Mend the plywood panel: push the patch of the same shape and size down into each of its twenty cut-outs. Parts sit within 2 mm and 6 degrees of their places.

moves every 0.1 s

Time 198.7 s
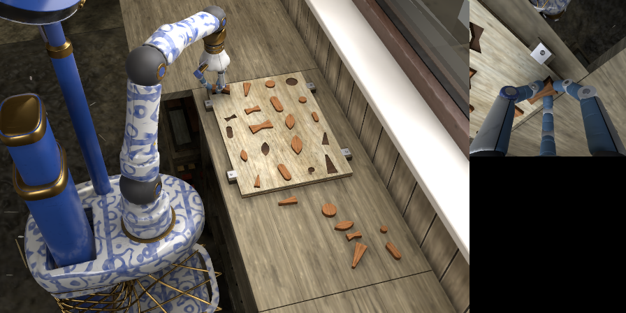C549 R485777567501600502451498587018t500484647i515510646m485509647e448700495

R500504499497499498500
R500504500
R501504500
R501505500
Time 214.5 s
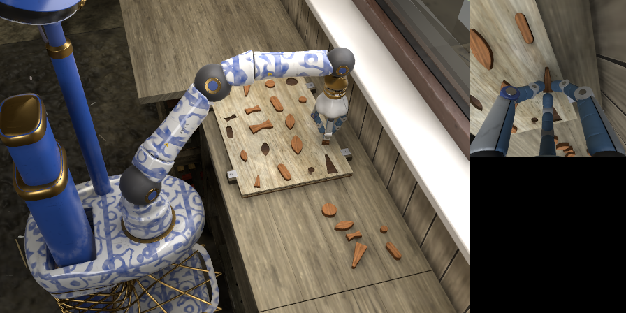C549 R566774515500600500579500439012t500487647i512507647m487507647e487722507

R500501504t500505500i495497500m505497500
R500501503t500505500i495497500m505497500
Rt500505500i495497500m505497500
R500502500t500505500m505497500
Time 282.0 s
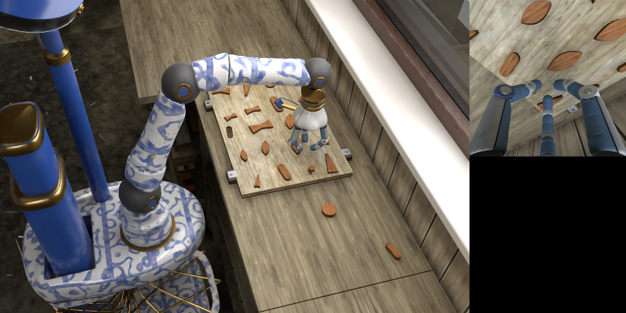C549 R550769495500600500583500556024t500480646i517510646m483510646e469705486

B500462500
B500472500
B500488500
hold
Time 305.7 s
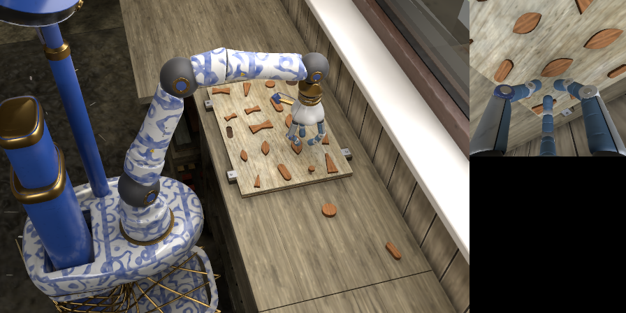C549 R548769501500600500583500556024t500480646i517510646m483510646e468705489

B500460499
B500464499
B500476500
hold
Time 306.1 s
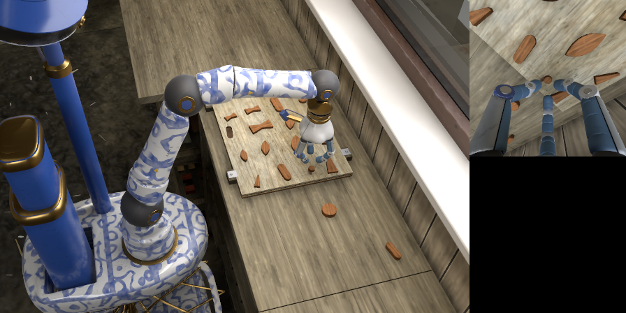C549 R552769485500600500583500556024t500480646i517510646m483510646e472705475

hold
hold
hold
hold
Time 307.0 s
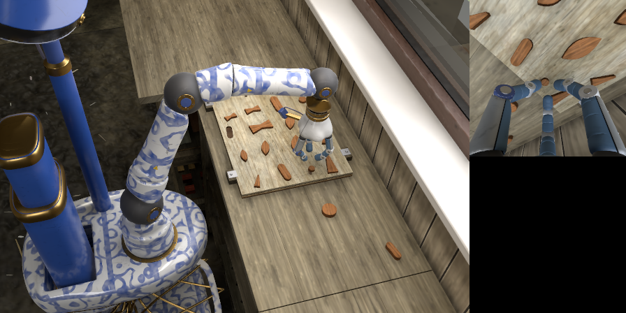C549 R552769488500600500583500556024t500480646i517510646m483510646e471705479

B500536500
B500532500
B500522500
B500510500
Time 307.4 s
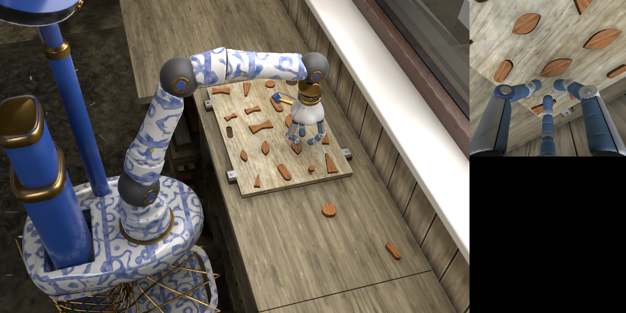C549 R548769503500600500583500556024t500480646i517510646m483510646e468705492

hold
hold
hold
hold
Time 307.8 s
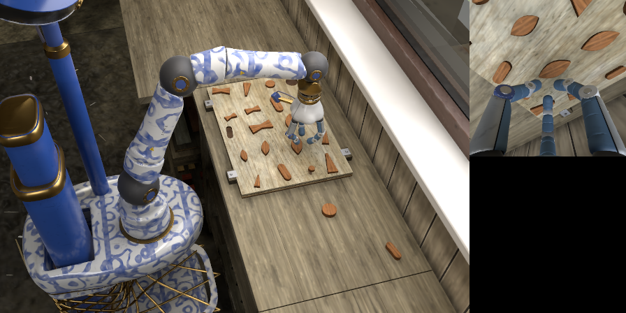C549 R548769504500600500583500556024t500480646i517510646m483510646e468705493

B500499500
B500490500
B500476500
B500464500
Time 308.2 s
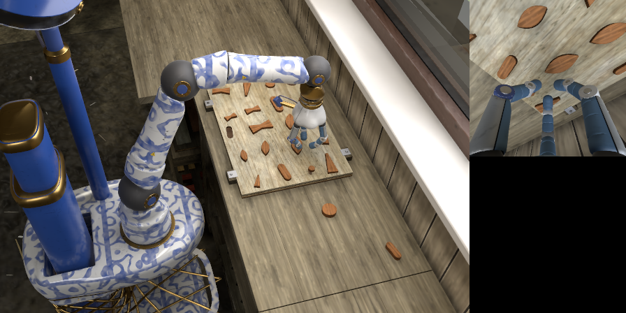C549 R549769497500600500583500556024t500480646i517510646m483510646e469705488

B500461500
B500466500
B500480500
hold
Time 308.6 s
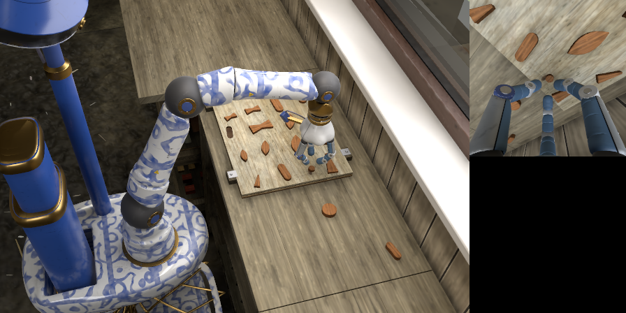C549 R553769485500600501583500556024t500480646i517510646m483510646e472705474

hold
hold
hold
hold
B500501500
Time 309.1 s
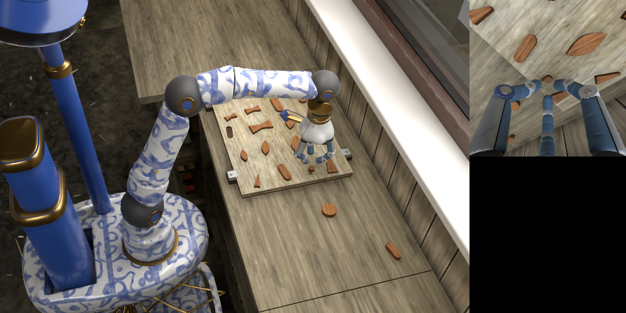C549 R552769486500600500583500556024t500480646i517510646m483510646e472705475

B500508500
B500520500
B500532500
B500537500
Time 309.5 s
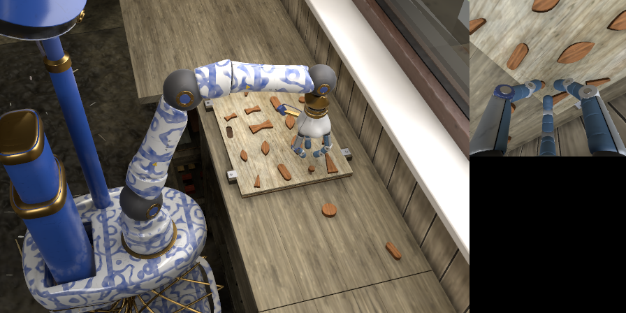C549 R550769493500600500583500556024t500480646i517510646m483510646e470705482

B500534500
B500524500
hold
hold
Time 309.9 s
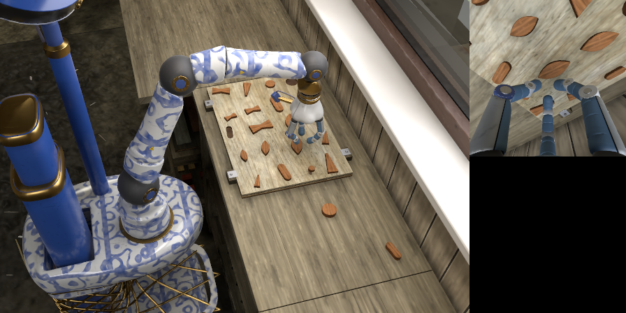C549 R547769504500600500583500556024t500480646i517510646m483510646e468705493

hold
hold
hold
hold
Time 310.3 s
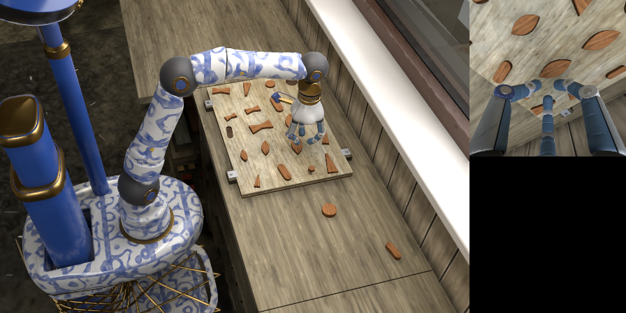C549 R548769503500600500583500556024t500480646i517510646m483510646e468705492

B500496500
B500484500
B500470500
B500461500
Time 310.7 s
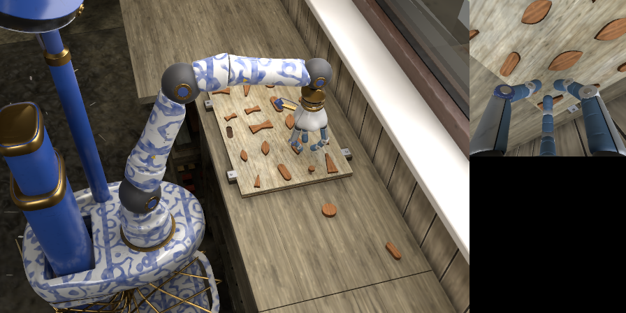C549 R549769497500600500583500556024t500480646i517510646m483510646e469705486

B500462500
B500472501
hold
hold
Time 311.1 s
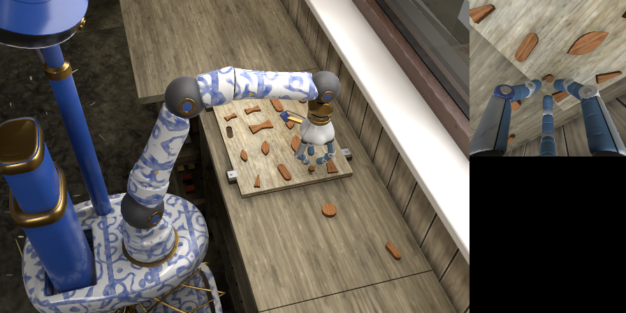C549 R552769485500600500583500556024t500480646i517510646m483510646e472705474

hold
hold
hold
hold
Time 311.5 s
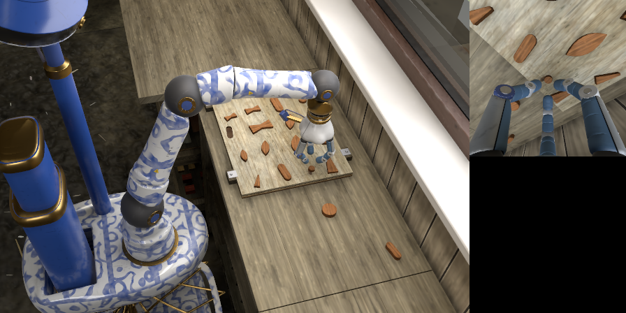C549 R552769486500600500583500556024t500480646i517510646m483510646e472705475

B500504500
B500514500
B500526500
B500535499
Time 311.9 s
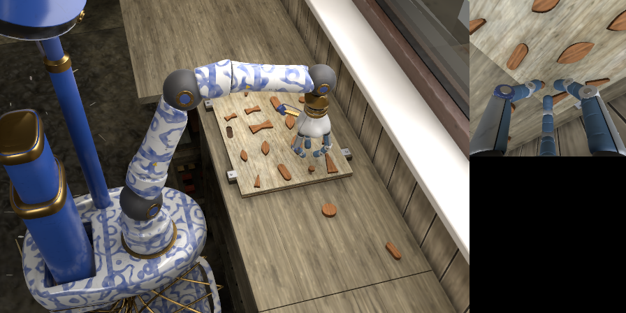C549 R551769491500600500583500556024t500480646i517510646m483510646e471705480

B500536499
B500531499
B500519500
hold
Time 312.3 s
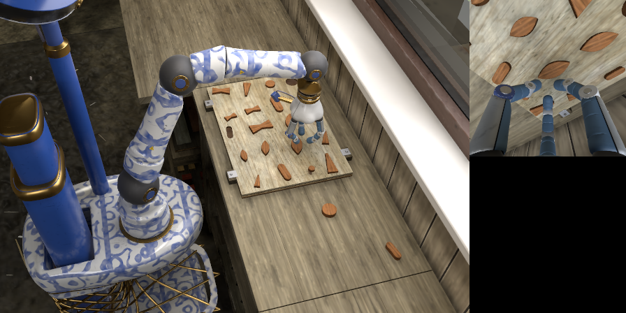C549 R547769504500600500583500556024t500480646i517510646m483510646e467705493

hold
hold
hold
hold
B500499500
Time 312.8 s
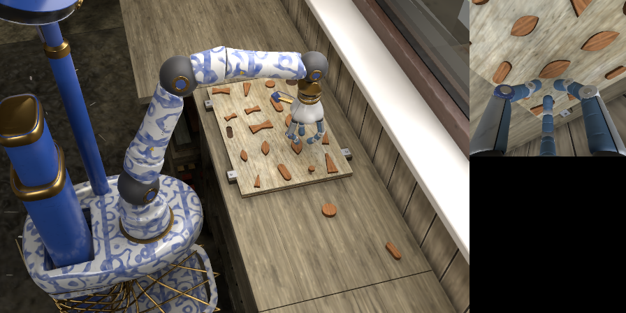C549 R548769504500600500583500556024t500480646i517510646m483510646e468705493

B500492500
B500478500
B500465500
B500460500
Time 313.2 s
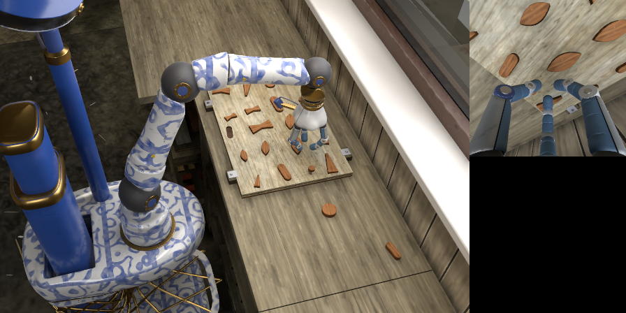C549 R550769495500600500583500556024t500480646i517510646m483510646e470705484

B500465500
B500477500
hold
hold
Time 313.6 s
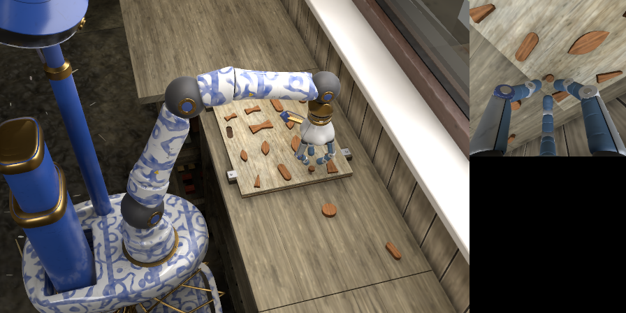C549 R553769485500600500583500556024t500480646i517510646m483510646e472705474

hold
hold
hold
hold
B500502500
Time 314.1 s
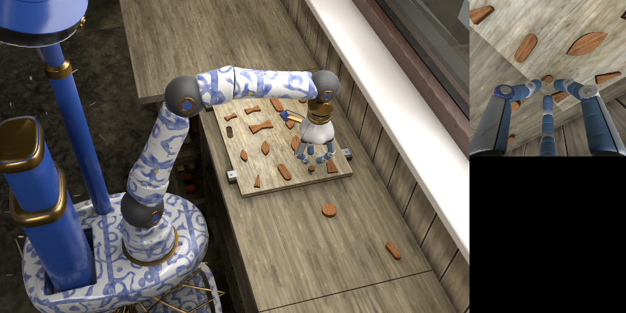C549 R552769485500600500583500556024t500480646i517510646m483510646e472705475

B500511500
B500524500
B500535501
B500538501
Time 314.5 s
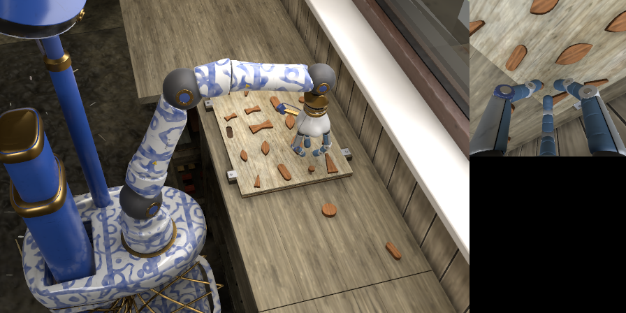C549 R550769494500600500583500556024t500480646i517510646m483510646e470705483

B500533500
B500522500
B500509500
hold
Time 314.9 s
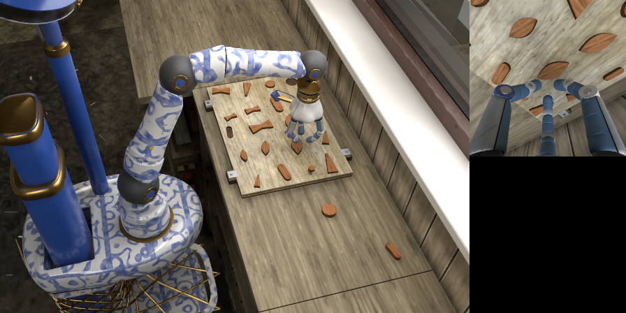C549 R547769505500600500583500556024t500480646i517510646m483510646e467705493

hold
hold
hold
hold
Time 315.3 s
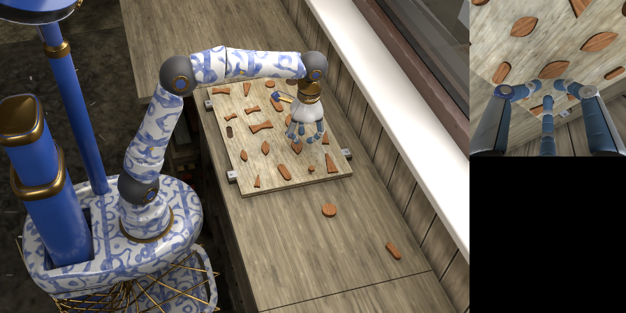C549 R547769504500600500583500556024t500480646i517510646m483510646e467705493

B500495500
B500483500
B500468499
B500460499
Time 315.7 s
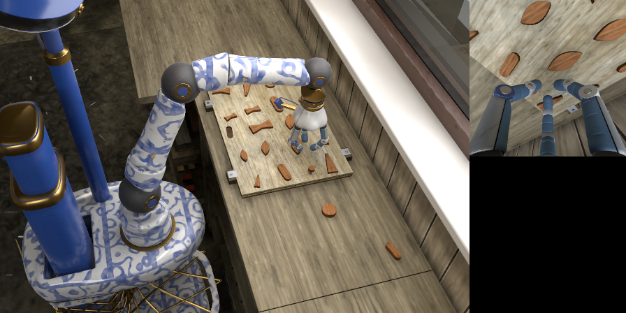C549 R550769495500600500583500556024t500480646i517510646m483510646e469705486

B500461499
B500471500
B500486500
hold
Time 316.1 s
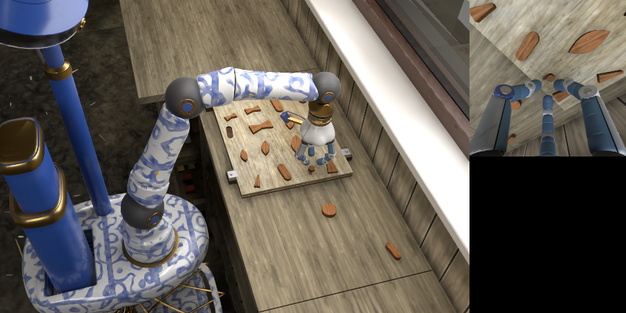C549 R553769484500600500583500556024t500480646i517510646m483510646e473705474

hold
hold
hold
hold
B500503500
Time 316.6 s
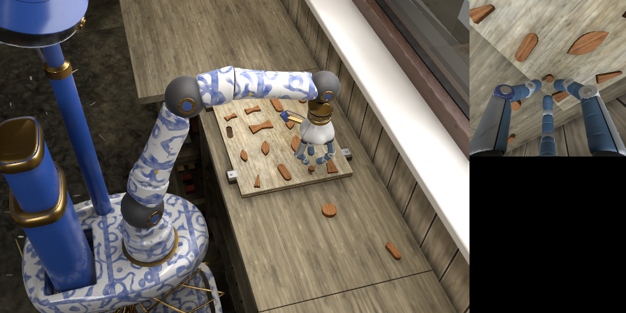C549 R552769485500600500583500556024t500480646i517510646m483510646e472705474

B500512500
B500525501
B500534501
B500537501
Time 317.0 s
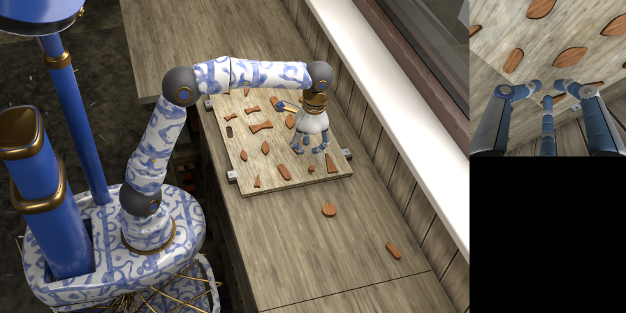C549 R549769496500600500583500556024t500480646i517510646m483510646e470705483

B500532501
B500521500
hold
hold
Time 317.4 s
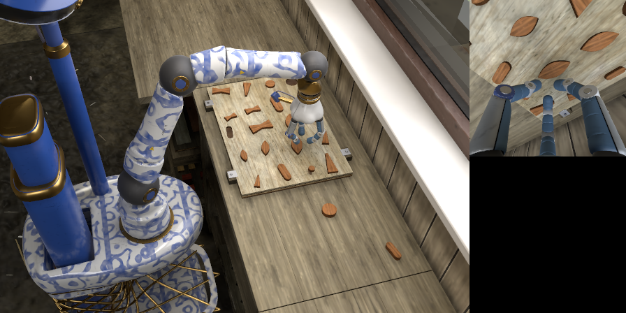C549 R547769504500600500583500556024t500480646i517510646m483510646e467705493

hold
hold
hold
hold
B500494500
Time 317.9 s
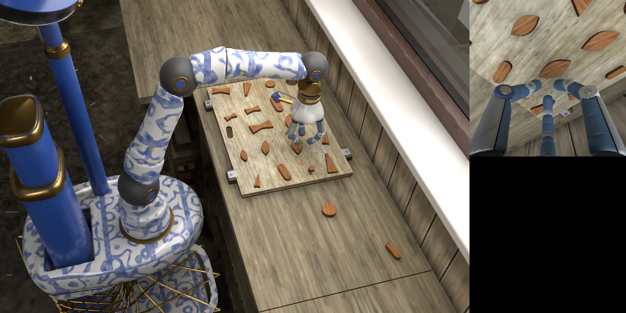C549 R548769503500600500583500556024t500480646i517510646m483510646e468705492

B500481500
B500467500
B500461500
B500464500
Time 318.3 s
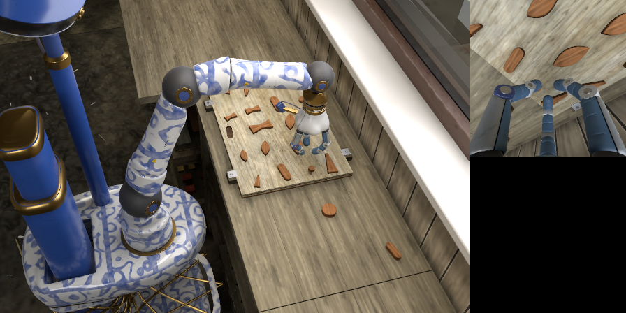C549 R551769492500600500583500556024t500480646i517510646m483510646e471705481

B500475500
hold
hold
hold
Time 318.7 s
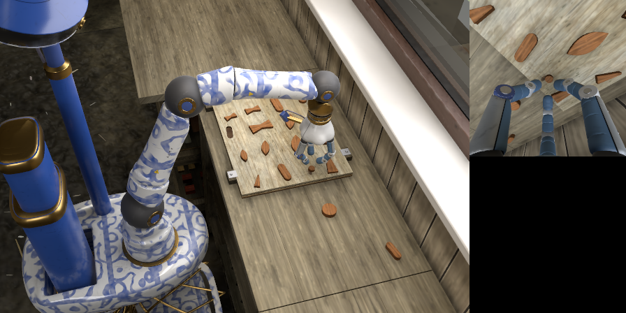C549 R552769485500600500583500556024t500480646i517510646m483510646e472705474

hold
hold
hold
B500502500
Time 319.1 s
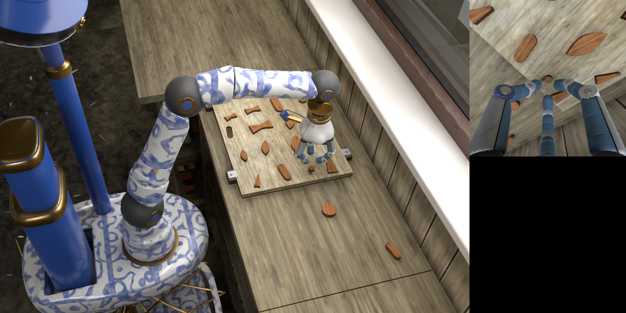C549 R552769486500600500583500556024t500480646i517510646m483510646e472705475

B500510500
B500522500
B500533500
B500537500
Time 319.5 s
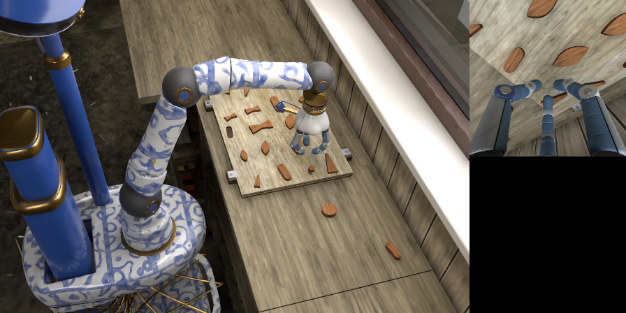C549 R550769496500600500583500556024t500480646i517510646m483510646e470705483

B500534500
B500524500
B500511500
hold
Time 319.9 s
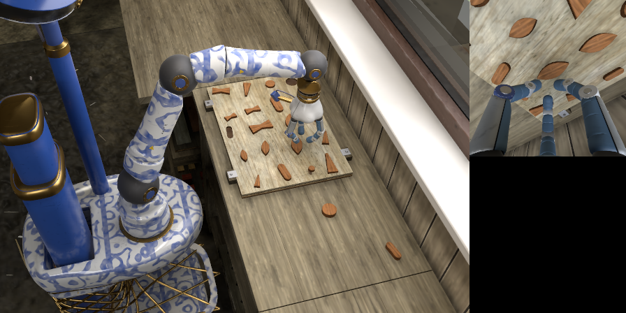C549 R547769504500600500583500556024t500480646i517510646m483510646e467705493

hold
hold
hold
hold
B500496500
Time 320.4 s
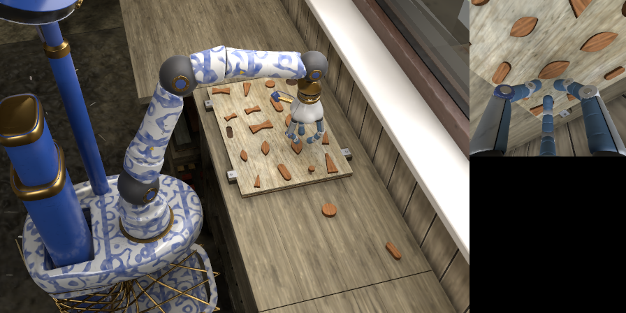C549 R547769504500600500583500556024t500480646i517510646m483510646e467705493

B500484500
B500470500
B500461500
B500461499
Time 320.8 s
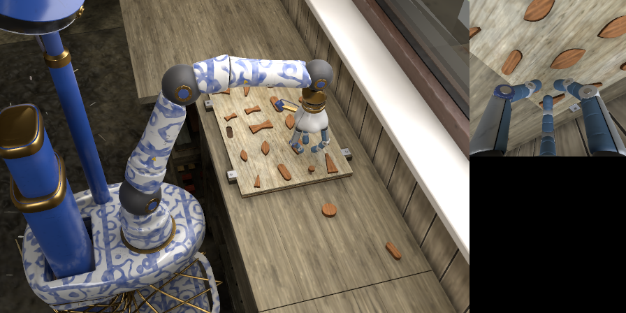C549 R550769496500600500583500556024t500480646i517510646m483510646e470705482

B500470499
B500485500
hold
hold
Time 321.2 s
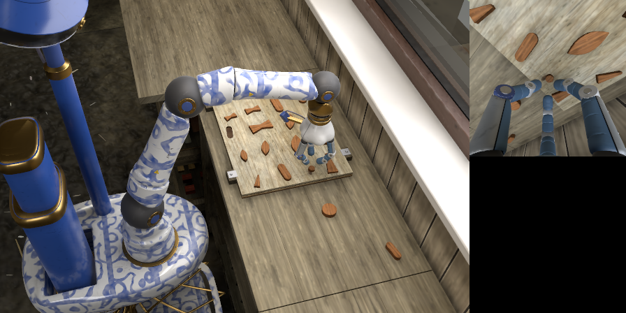C549 R552769485500600500583500556024t500480646i517510646m483510646e472705474

hold
hold
hold
B500502500
B500511500
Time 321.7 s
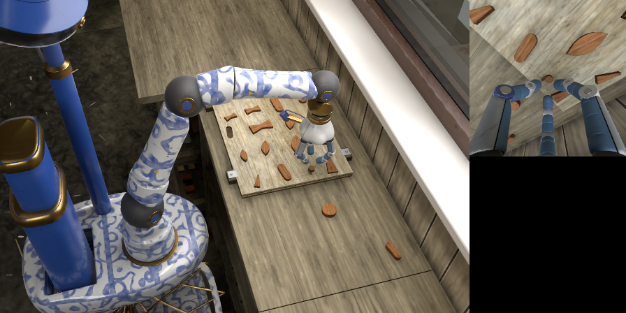C549 R552769486500600500583500556024t500480646i517510646m483510646e472705475

B500524500
B500534500
B500537500
B500533500
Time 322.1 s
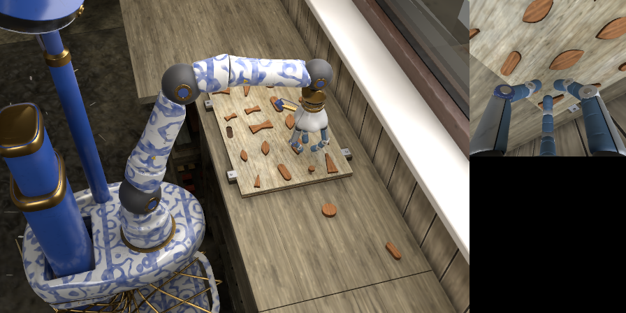C549 R549769498500600500583500556024t500480646i517510646m483510646e469705487

B500524500
hold
hold
hold
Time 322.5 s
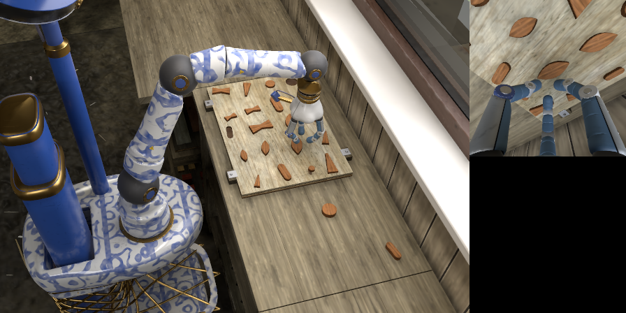C549 R547769504500600500583500556024t500480646i517510646m483510646e467705493

hold
hold
hold
B500496500
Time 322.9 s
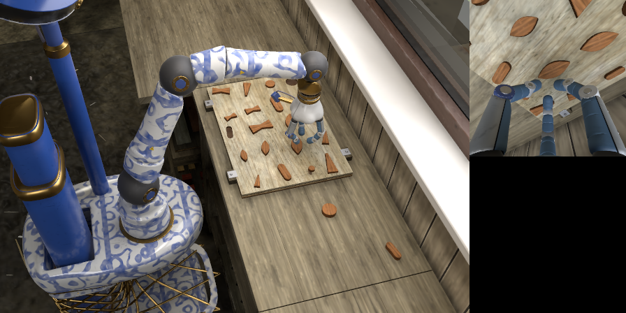C549 R547769504500600500583500556024t500480646i517510646m483510646e467705493

B500484500
B500470500
B500461500
B500461500
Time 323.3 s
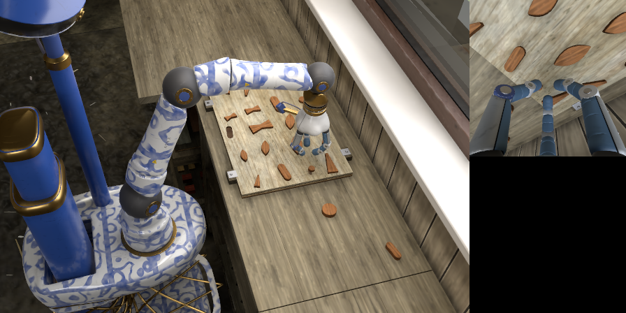C549 R551769491500600500583500556024t500480646i517510646m483510646e470705482

B500471501
B500486501
hold
hold
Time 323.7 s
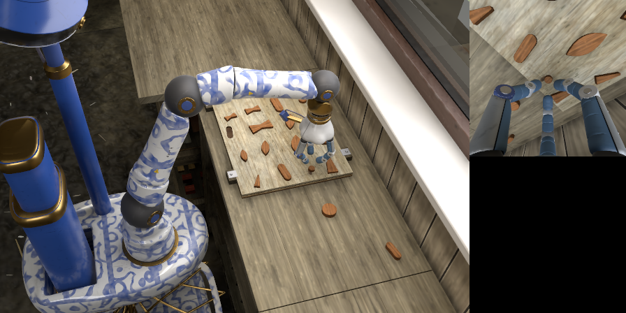C549 R552769486500600500583500556024t500480646i517510646m483510646e472705475

hold
hold
hold
B500507500
B500519500
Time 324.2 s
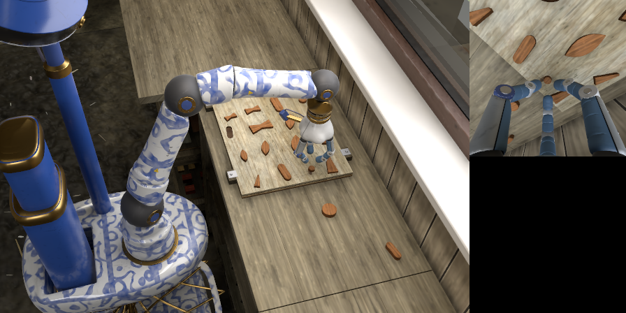C549 R552769487500600501583500556024t500480646i517510646m483510646e472705476

B500531500
B500536500
B500535500
B500527500
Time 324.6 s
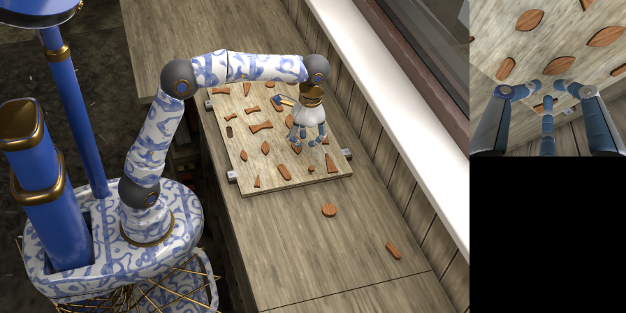C549 R548769502500600500583500556024t500480646i517510646m483510646e468705490

B500515500
hold
hold
hold
